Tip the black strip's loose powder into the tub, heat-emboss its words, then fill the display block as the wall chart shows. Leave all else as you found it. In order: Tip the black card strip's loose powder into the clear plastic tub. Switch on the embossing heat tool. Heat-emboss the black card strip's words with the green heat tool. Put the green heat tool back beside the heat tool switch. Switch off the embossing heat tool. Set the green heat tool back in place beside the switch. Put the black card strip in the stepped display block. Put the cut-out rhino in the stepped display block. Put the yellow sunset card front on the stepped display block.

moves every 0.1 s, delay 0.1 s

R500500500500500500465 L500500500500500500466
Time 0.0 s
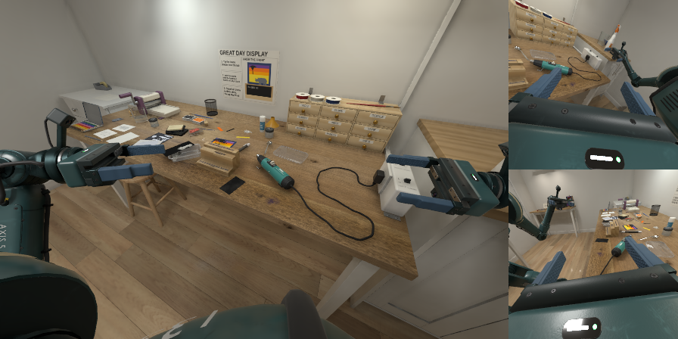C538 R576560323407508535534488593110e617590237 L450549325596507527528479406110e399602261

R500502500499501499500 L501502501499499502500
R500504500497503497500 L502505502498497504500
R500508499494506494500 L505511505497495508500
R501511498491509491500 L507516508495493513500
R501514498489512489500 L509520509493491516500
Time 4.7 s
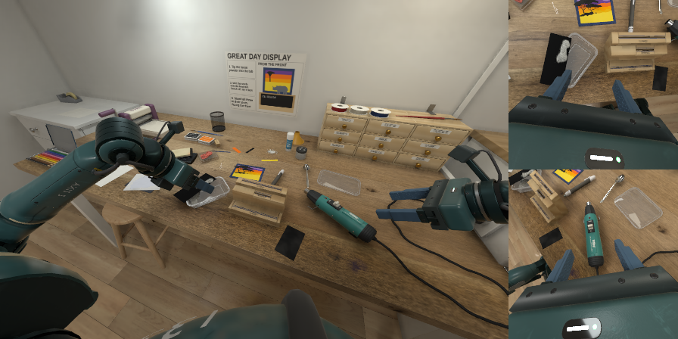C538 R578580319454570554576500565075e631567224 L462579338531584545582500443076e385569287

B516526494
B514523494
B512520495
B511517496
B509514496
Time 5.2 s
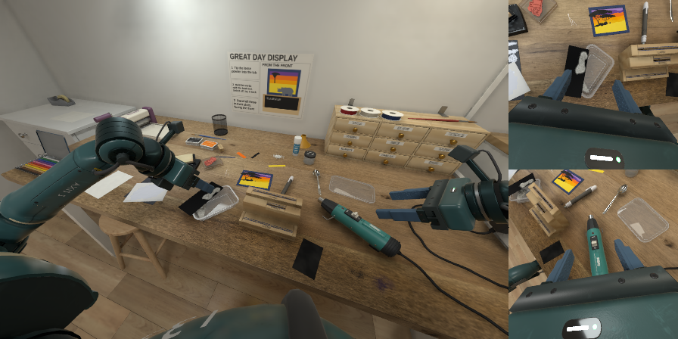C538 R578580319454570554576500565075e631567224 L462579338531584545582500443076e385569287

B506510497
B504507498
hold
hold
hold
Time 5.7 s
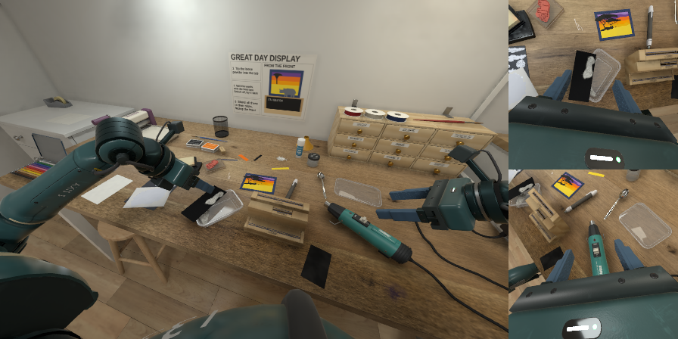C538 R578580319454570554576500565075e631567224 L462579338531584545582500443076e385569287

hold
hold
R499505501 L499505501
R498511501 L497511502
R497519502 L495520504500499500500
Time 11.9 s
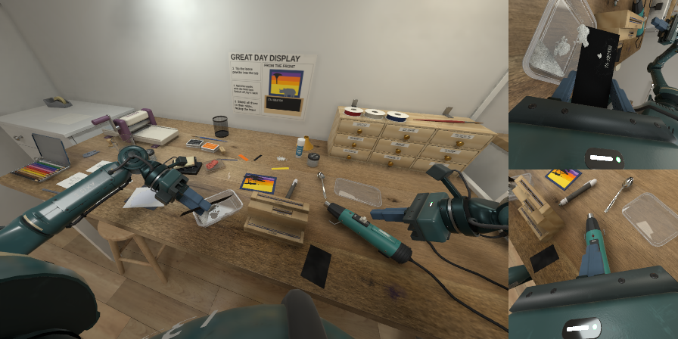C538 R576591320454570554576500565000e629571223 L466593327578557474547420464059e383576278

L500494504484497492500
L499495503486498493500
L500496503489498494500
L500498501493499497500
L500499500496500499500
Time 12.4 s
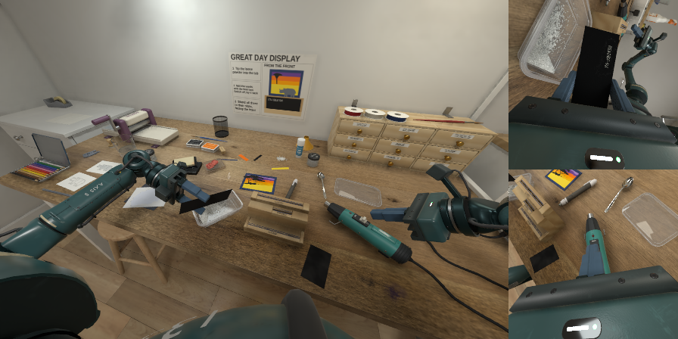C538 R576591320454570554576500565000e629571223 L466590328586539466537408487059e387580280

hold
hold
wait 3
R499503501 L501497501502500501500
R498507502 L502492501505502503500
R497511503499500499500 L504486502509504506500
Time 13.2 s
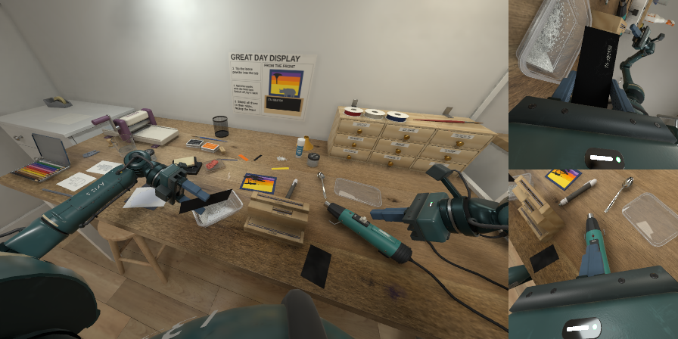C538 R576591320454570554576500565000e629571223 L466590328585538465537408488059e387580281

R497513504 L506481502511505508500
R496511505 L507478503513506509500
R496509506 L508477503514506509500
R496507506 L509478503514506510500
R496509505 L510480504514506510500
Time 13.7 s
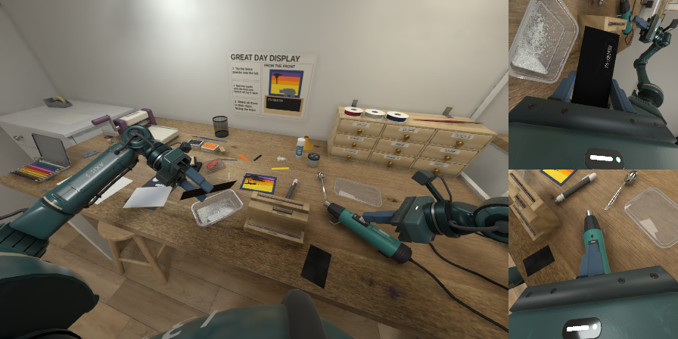C538 R574596322454571554576500565000e627575226 L469580329575557467547418466059e389575289

R497510504 L514485506514507509500
R497509503 L518491507514507509500
R497508502 L520496508514506510500
R498506501 L522498509514506510500
R500501499 L523498509514506510500
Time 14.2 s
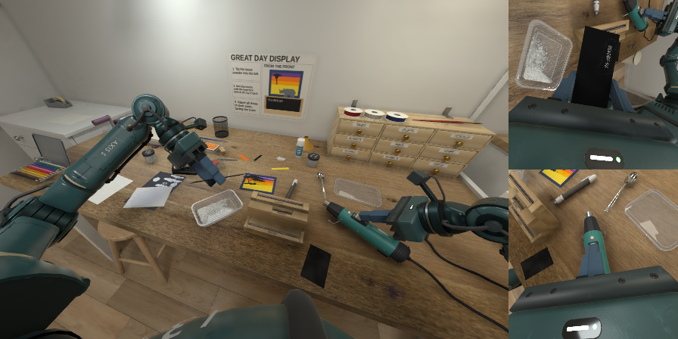C538 R573597324454570554576499565000e627576227 L477573332560577477555440442059e398570302

R502496496498500500540 L523498509514506510500
R504493495498500499540 L522497508515507509500e520481520
R504493495498500499540 L522497508515507509500e517477518
R504498496498500498540 L522498508514506509500e520480517
R503501497497500497540 L522498508514506510500e521480516
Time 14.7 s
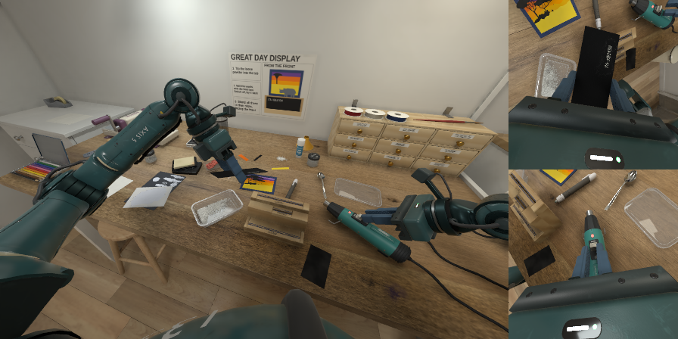C538 R575595322455572552576500565018e628574226 L489572337542590492555468423059e409563313

R502502497497500497540 L522497508514506510500e522478515
R502502497497500498539 L522496509514506509500e525478514
R503503497497500498500 L523498509515507509500e525479512
R503502497497500497500 L524499509514507509500e524479510
R503502497497500497500 L525501510514506509500e527481509
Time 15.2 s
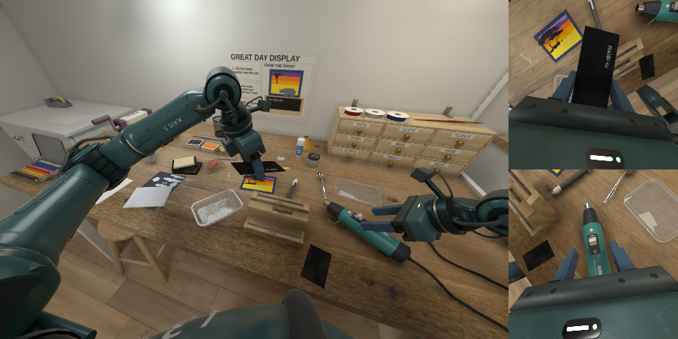C538 R576596320458577548576500565063e628573227 L501571341525596513548499412059e422552321

R502502497497500497500 L526503510514506510500
R502502498497500498500 L528503510515506510500
R501501498498500499500 L528502510515506509500
L527503510514507509500
L527503510514507509500
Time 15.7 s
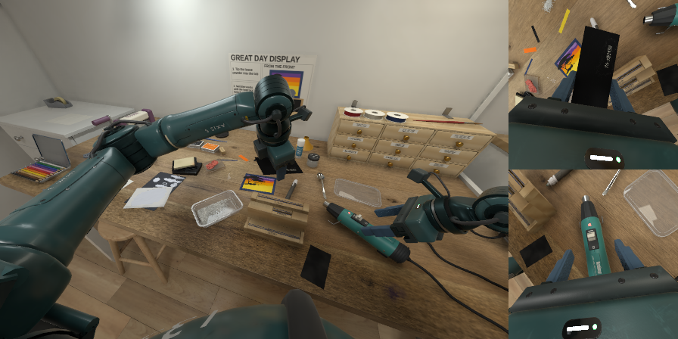C538 R577598319462581544576500565075e628573229 L515572347510593536535530411059e438544325

L528502509514507510500
L528501509515506510500
L528502509515506509500
L528502510514506509500
L528501509513507509500
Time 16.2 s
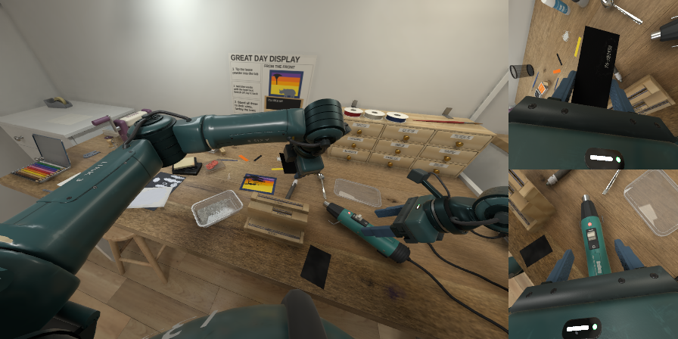C538 R577598319462581544576500565075e628573229 L529574352499582558517557420059e456539324

L525501508512506508500
L519501506510505506500
L513500504507503504500
L506500502
hold
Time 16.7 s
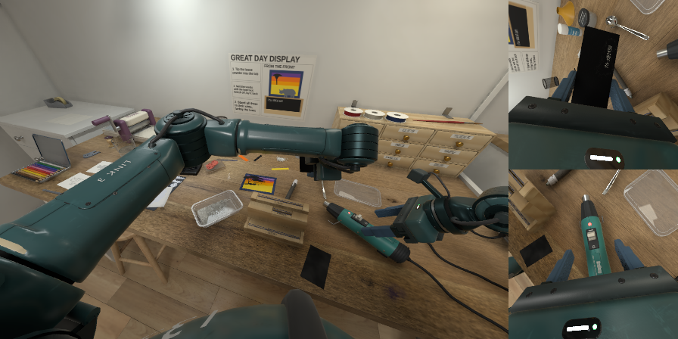C538 R577598319462581544576500565075e628573228 L541574356495569573501573431059e469537321

L500500500
hold
R500501500
R500504500
R500508500
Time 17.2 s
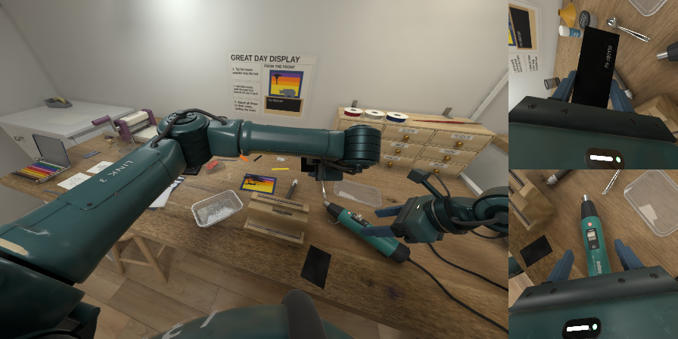C538 R577598319462581544576500565075e628573228 L541574357495568573501573432059e470537321

R500513501
R500518501
R500521501
R500520501
R500516500
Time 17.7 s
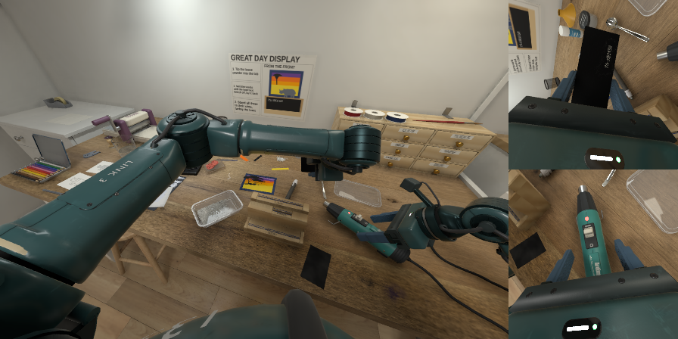C538 R577605319462581544576500565075e627575227 L541574357495568573501573432059e470537321

R500511500
hold
hold
hold
R500500500500500500460
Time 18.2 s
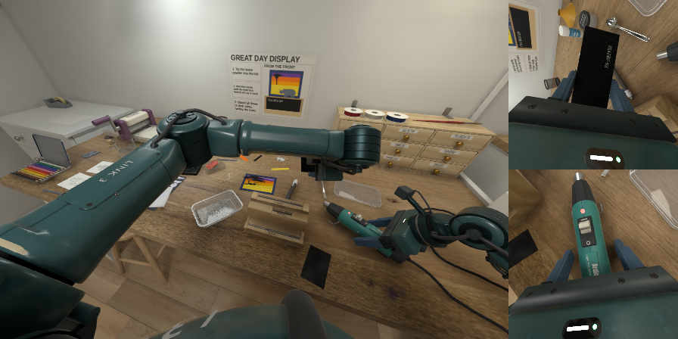C538 R577610319462581544576500565075e627576226 L541574357495568573501573432059e470537321

R500500500500500500460
R500500500500500500460
R500500500500500500460
R500500500500500500460
R500500500500500500460
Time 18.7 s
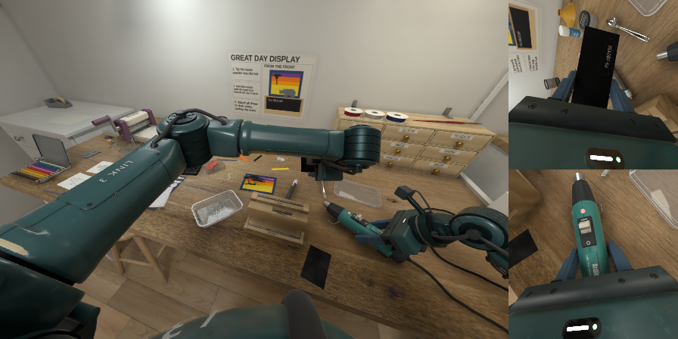C538 R577610319462581544576500565048e627576226 L541574357495568573501573432059e470537321

R500500500500500500490
R500500500500500500490
R500500500500500500490
hold
hold
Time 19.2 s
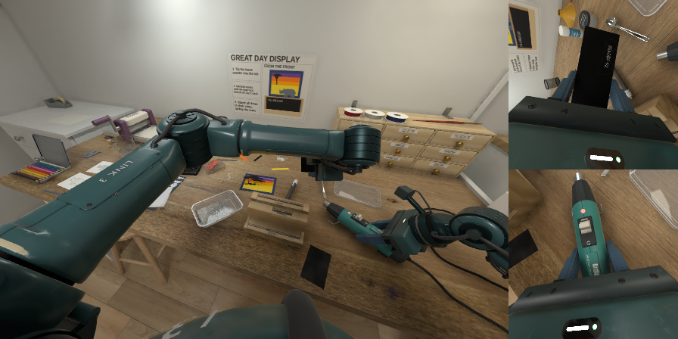C538 R577610319462581544576500565047e627576226 L541574357495568573501573432059e470537321

hold
hold
R500496500
R500490500
R501481500501500499500
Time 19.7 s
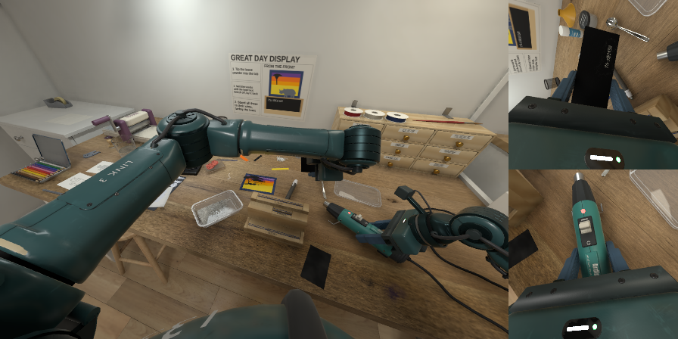C538 R577610319462581544576500565047e627576226 L541574357495568573501573432059e470537321

R503475500500498498500
R508469500499495496500
R513465500498493494500
R516464499498491492500e503490517
R516467499498490491500
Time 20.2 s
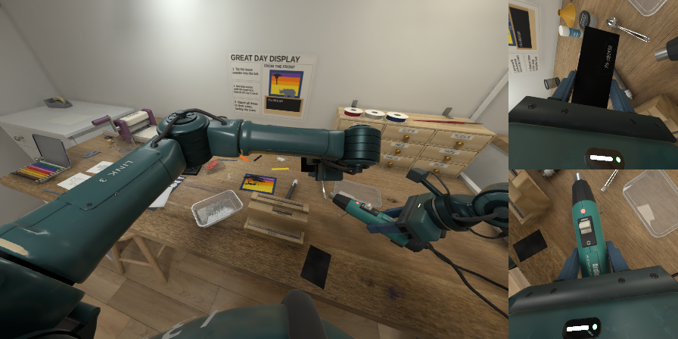C538 R580597319464584541572497570047e629571230 L541574357495568573501573432059e470537321

R513475500498492493500
R509483500499494495500
R505491500
R502497500500499499500
R500499500
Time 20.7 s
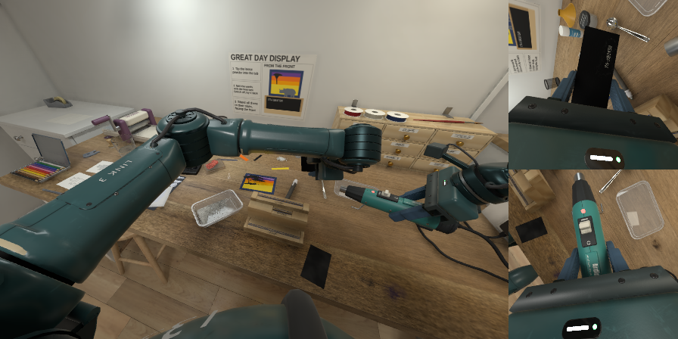C538 R586584319469589534562492578047e629567237 L541574357495568573501573432059e470536321

hold
hold
R499496503
R498493506
R498488510
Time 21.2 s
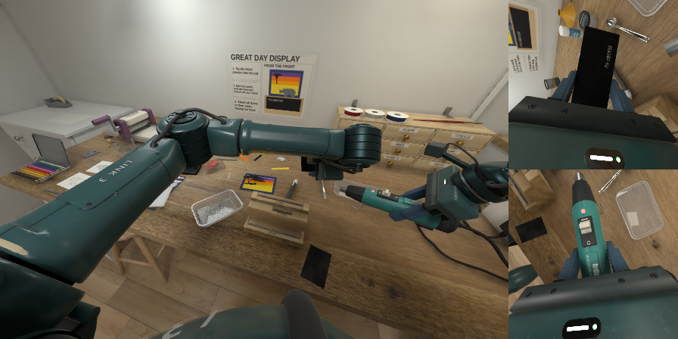C538 R586584319469589534561492578047e629567238 L541574357495568573501573432059e470536321

R497484513
R496483514
R497486512
R499490508
R499495503
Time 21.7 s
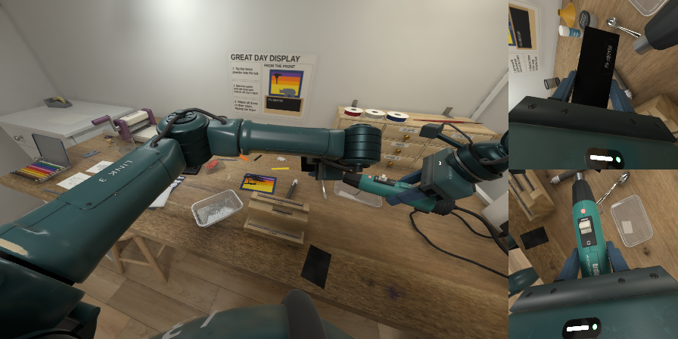C538 R585577326469589534562492578047e626567248 L541574357495568573501573432059e470536321

hold
R500499500
hold
hold
hold
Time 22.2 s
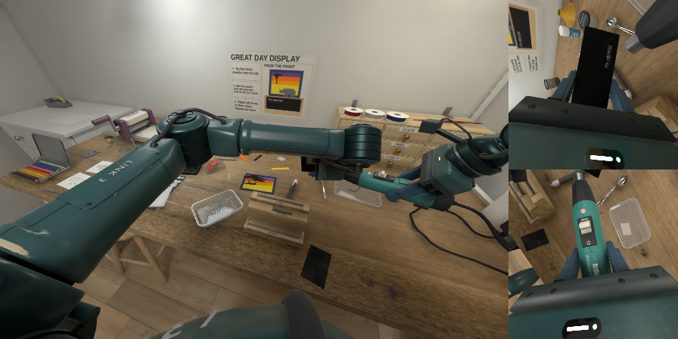C538 R585576327469589534562491578047e626566249 L541574357495568573501573432059e470536321

hold
hold
hold
hold
hold
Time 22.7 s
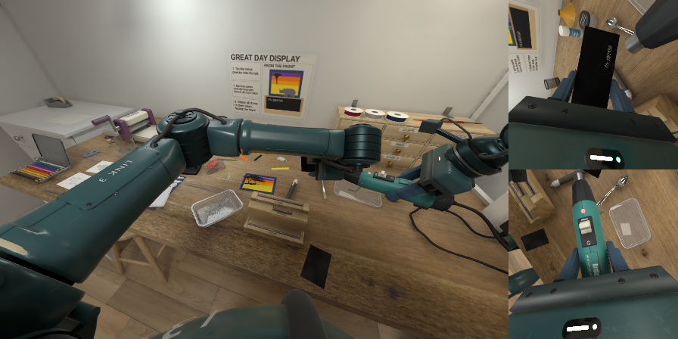C538 R585576327469589534562491578047e626566249 L541574357495568573501573432059e470536321

hold
hold
hold
hold
hold
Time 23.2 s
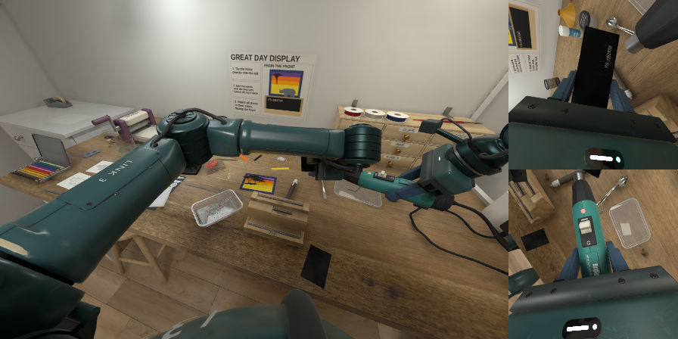C538 R585576327469589534562491578047e626566249 L541574357495568573501573432059e470536321

hold
R501499500
R501500501
R502500501
R502500501
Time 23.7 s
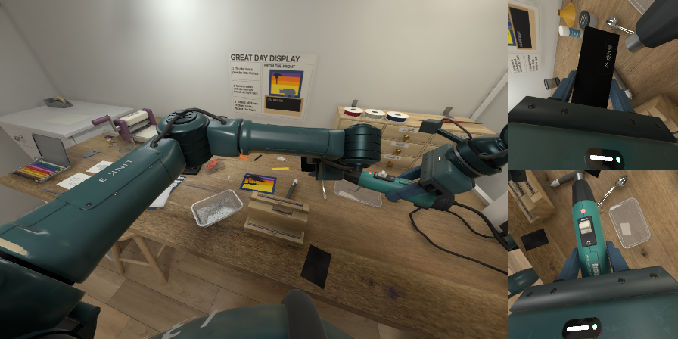C538 R585576327469589534562491578047e626566249 L541574357495568573501573432059e470536321

R502500501
R502500501
R502500501
R502500501
R502500501
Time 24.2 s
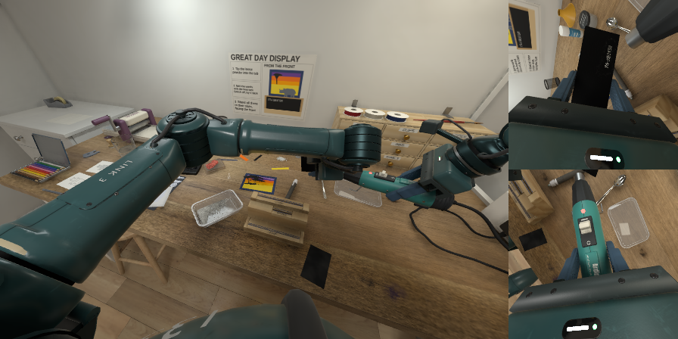C538 R586577327469589534562491578047e626566249 L541574357495568573501573432059e470536321

R502500501
R502500500
R502500500
R502500501
R502500501
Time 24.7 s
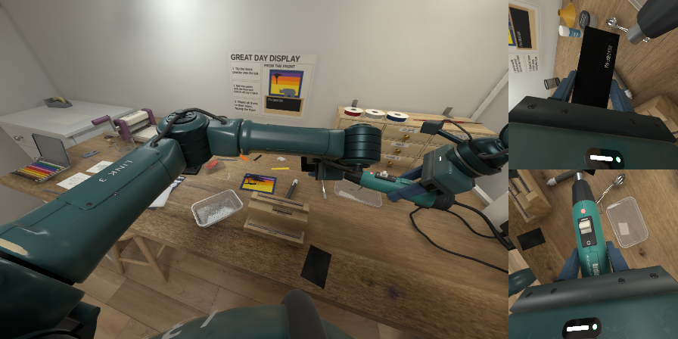C538 R587577328469589534562491578047e626567249 L541574357495568573501573432059e470536321

R502500501
R502500501
R502500501
R502500501
R502500501
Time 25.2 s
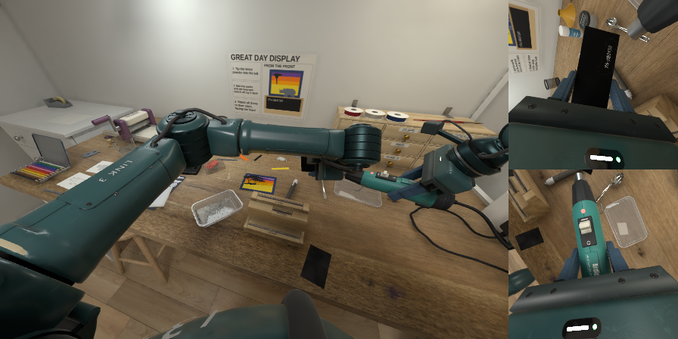C538 R588578329469589534562491578047e626567249 L541574357495568573501573432059e470536321

R502500501
R502500501
R502500501
R502500501
hold
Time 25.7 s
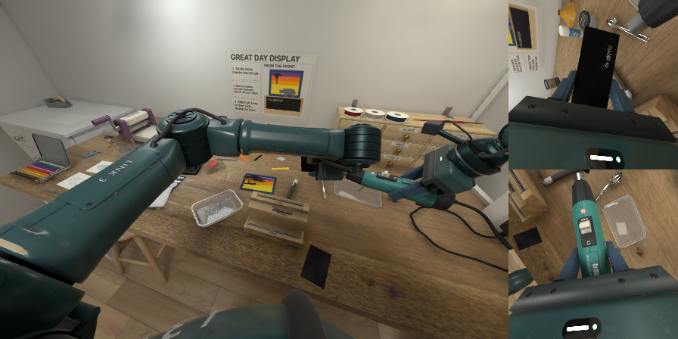C538 R589578329469589534562491578047e626567249 L541574357495568573501573432059e470536321

R501500500
hold
hold
hold
hold
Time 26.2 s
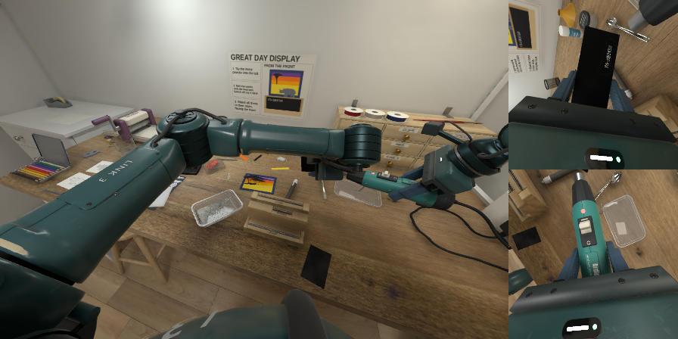C538 R590578329469589534562491578047e626567249 L541574357495568573501573432059e470536321

hold
hold
hold
hold
hold
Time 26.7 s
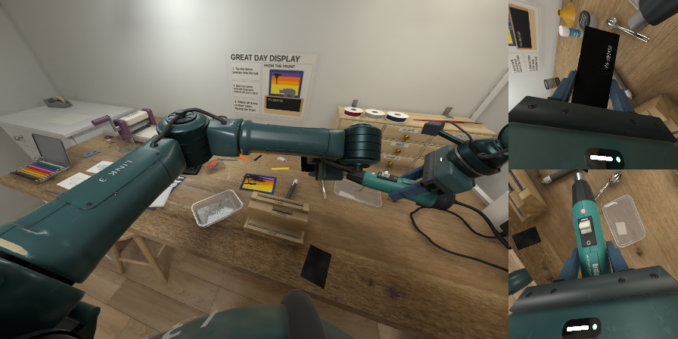C538 R590578329469589534562491578047e626567249 L541574357495568573501573432059e470536321

hold
hold
hold
hold
R500500499
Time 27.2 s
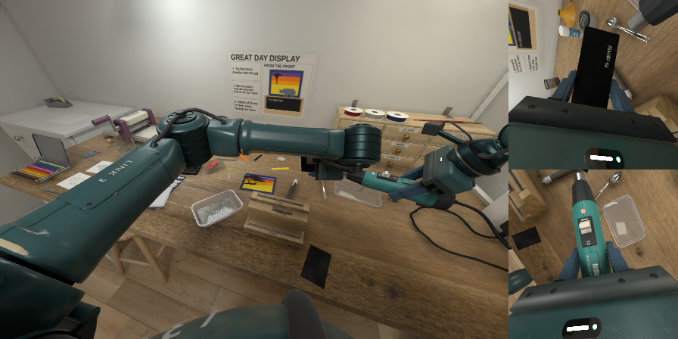C538 R590578329469589534562491578047e626567249 L541574357495568573501573432059e470536321

R500501498
R500504493
R499509487
R499513482
R498514480
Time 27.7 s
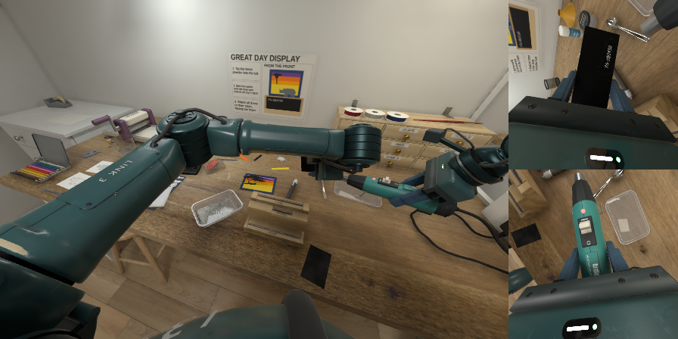C538 R589582325469589534561491578047e627567245 L541574357495568573501573432059e470536321

R498512483
R499508488
R500503494
hold
hold
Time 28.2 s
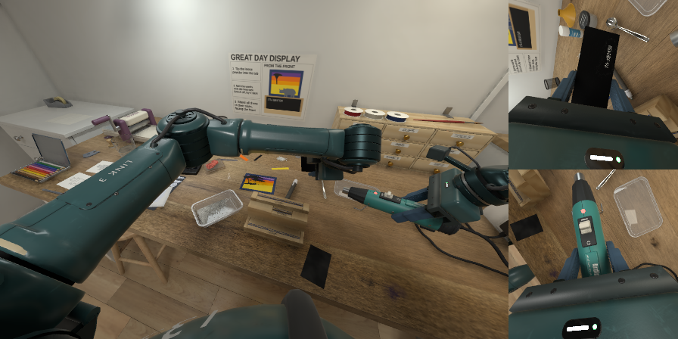C538 R589586319469589534562491578047e630567236 L541574357495568573501573432059e470536321

hold
R496505500500502501500 L498500500500499498500
R491512500501504504500 L496500501500497496500
R484520500502507507500 L493499501499494492500
R481526500502510508500 L491498501498492489500
R479529499502510508500 L489498502497491487500
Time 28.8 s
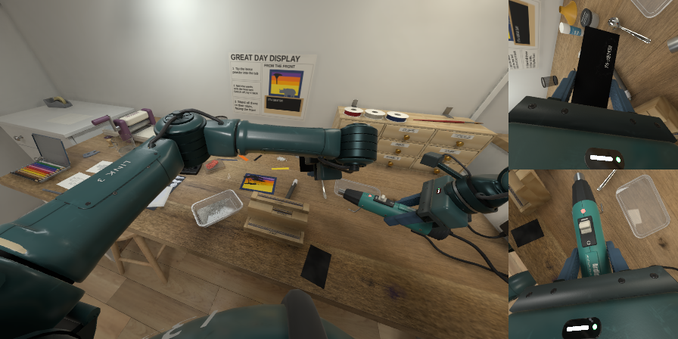C538 R585591319466586537566494575047e629569233 L540574357496569572509572432059e468537322

R481528500502508508500 L489499502497490486500
R488526500502505506500 L489499501497490486500
R494523500501503503500 L488498502497490486500
R498517500 L488498502497490486500
R500512500 L488499502497490486500
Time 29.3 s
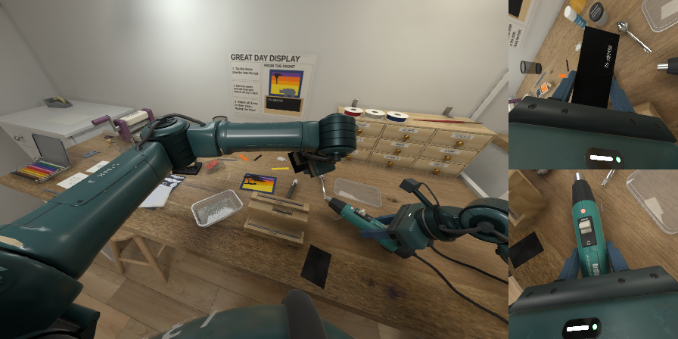C538 R577606319462581544576500565047e627575227 L534573358501573569538563432059e459541324

R501507500 L489498502497490486500
R500504500500500500517 L489498502497490487500
L489498502497490487500
R500501499 L489498502497490486500
L488498502497490486500
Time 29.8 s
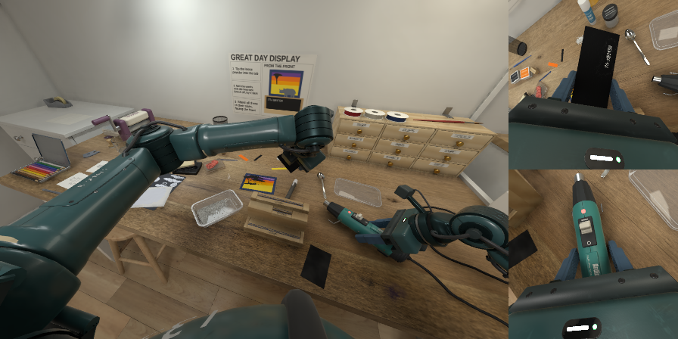C538 R577610319462581545576500565060e627576226 L528572359508575566564547439059e451545325

L489498501497490486500
L490498502497491487500
L490498502498491488500
L492499501498493491500
L495499501499496494500
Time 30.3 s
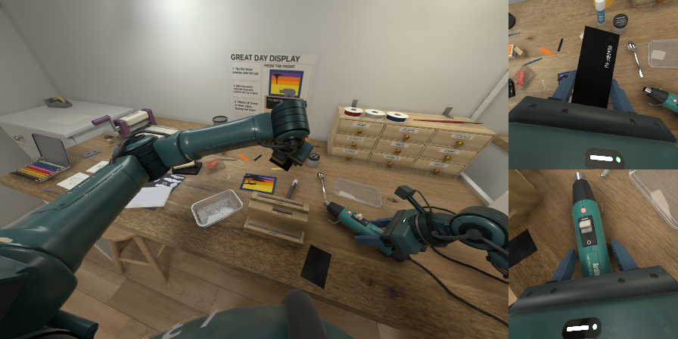C538 R577610319462581545576500565064e627576226 L522571359515575564583525451059e442550324

hold
hold
L500500500500500500500
hold
R500499500 L500500500500499499500
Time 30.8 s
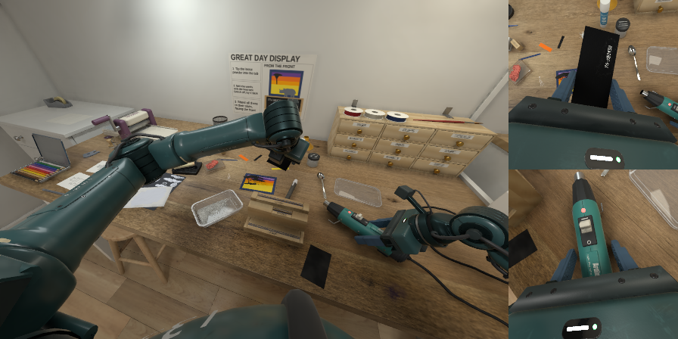C538 R577610319462581544576500565064e627576226 L521571360517575564586520454059e440551324

R500493500 L498499501499498497500
R500484500 L495499501498496494500
R500473500 L491498502498492490500
R499467500500500500460 L488498502497489486500
R498470503501500501460 L486497502496488483500
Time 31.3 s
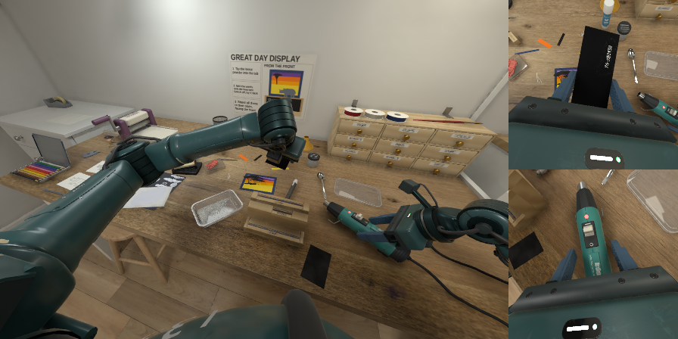C538 R577604319462581545576500565064e628574227 L519570360519575564591512460059e438553324

R495478505502500502460 L486497503496488482500
R493488508503500503460 L486497503496487482500
R492495510504500503460 L485497503496486482500
R491498511504500504467 L485496503496486482500
R491498511504500504500 L485496504497487482500
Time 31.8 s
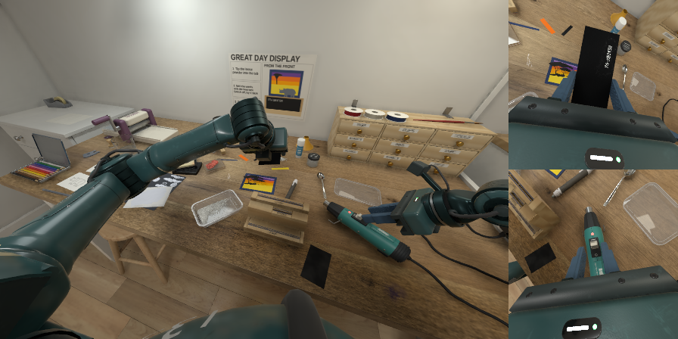C538 R575594322459578548576500565024e627574231 L511569361527571565596479483059e428560321

R491499511504500503500 L485497504497487482500
R492499511504500503500 L485497503496487482500
R494499508503500503500 L486497503496487483500
R496499505502500502500 L487497503497488484500
R498499503 L489498503498491488500
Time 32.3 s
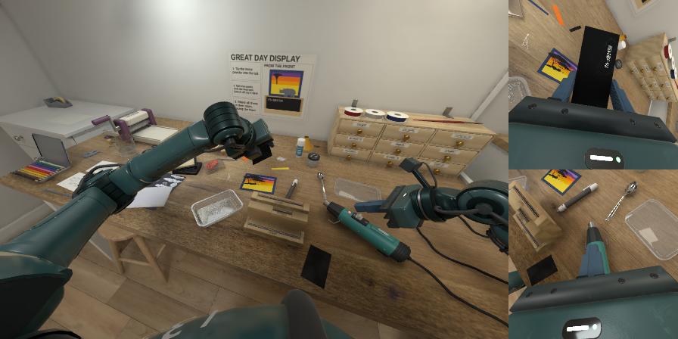C538 R570593328455572553576500565000e625578234 L503567363534565568585448508059e420567316

R499500501501500500500 L493498502498495492500
L497499501499497496500
hold
L500500499500500500500
hold
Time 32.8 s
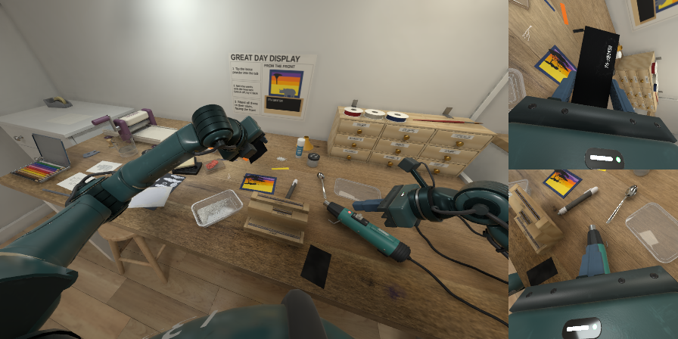C538 R570593328454571554576500565000e625578235 L500566364535562570576437517059e417570314

hold
R500503499
R501506499
R502508498
R503509497
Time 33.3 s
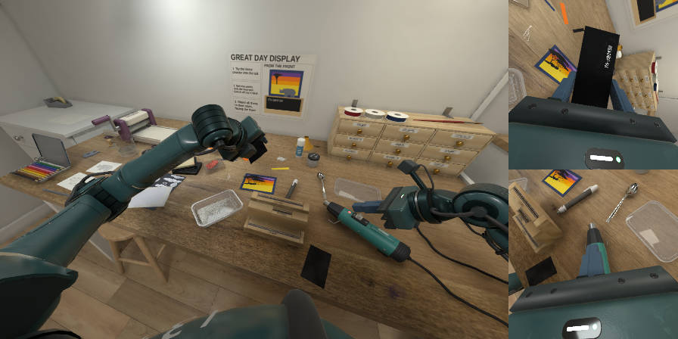C538 R570595328454571554576500565000e625578234 L500566364536562570576437517059e417570314

R504509496
R504508495
R504507495
R504508495499500500500
R503506498
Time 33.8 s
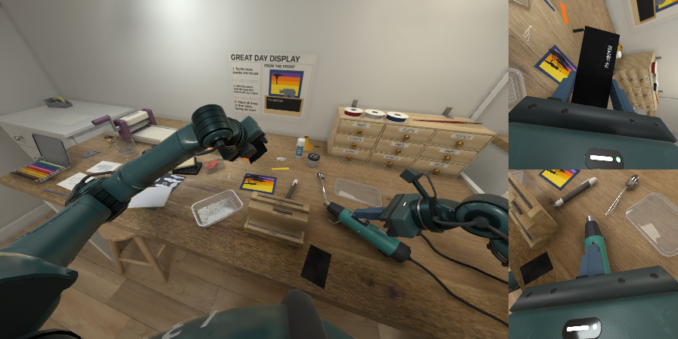C538 R572598326454570554576499565000e626578230 L500566364536562570576437517059e417570314

hold
R500502500
R499500500
R497493501
R494486501e498502509
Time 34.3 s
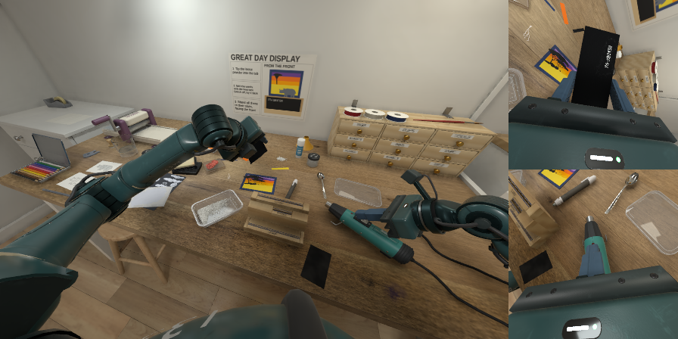C538 R572598325454571554576500565000e626578229 L500566364536562570576437517059e417570314

R490482494
R488482487
R490484485
R493488488
R496495493
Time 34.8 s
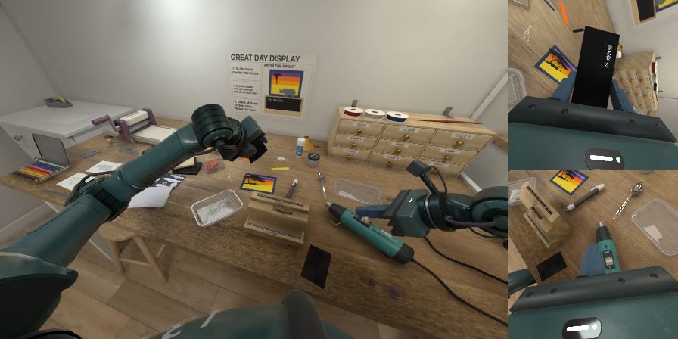C538 R567590321454571554576500565000e627576230 L500566364536562570576437517059e417570314

hold
R500500500
hold
R499499500500500500520
R497494501499500501500
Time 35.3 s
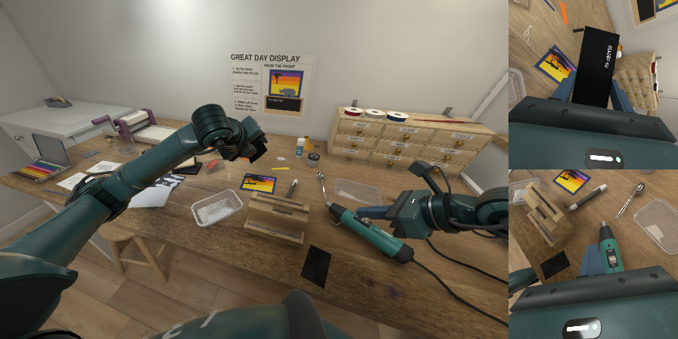C538 R566589320454571554576500565000e627575229 L500566364536562570576437517059e417570314

R495488502498501503500
R491478505496502505500
R487470506495502507500
R482464508493503509500
R478464510492504511505
